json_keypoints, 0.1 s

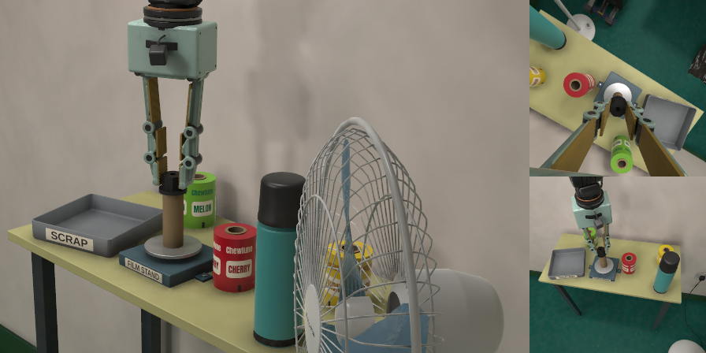R 780 493 167, 0 0 -100, -39 92 0, 33. Camera -95 -478 590, 71 63 -31, 67 -74 3
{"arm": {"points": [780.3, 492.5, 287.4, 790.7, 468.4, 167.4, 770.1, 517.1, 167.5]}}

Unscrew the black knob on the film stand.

{"arm": {"points": [779.3, 492.4, 290.4, 795.3, 475.6, 170.3, 763.5, 509.7, 170.4]}}
